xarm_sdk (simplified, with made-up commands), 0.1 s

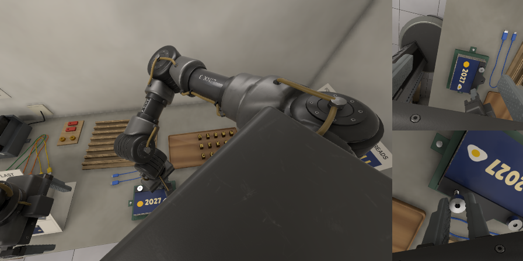R 330 -86 78, 0 0 -100, -11 99 0, 20. L 356 148 319, 0 0 -100, 81 -59 0, 110. Base. Head -44 56. Camera 101 -50 735, 40 -39 -83, -69 -72 0
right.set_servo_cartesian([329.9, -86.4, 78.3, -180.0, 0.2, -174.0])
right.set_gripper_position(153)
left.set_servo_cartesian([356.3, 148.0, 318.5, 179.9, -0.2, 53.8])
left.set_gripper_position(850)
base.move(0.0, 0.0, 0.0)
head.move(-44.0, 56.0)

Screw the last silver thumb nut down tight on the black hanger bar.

right.set_servo_cartesian([324.4, -86.4, 74.2, -179.9, 0.2, -174.0])
right.set_gripper_position(69)
left.set_servo_cartesian([356.3, 148.6, 318.5, 179.9, -0.2, 53.8])
base.move(-0.1, 0.0, 0.0)
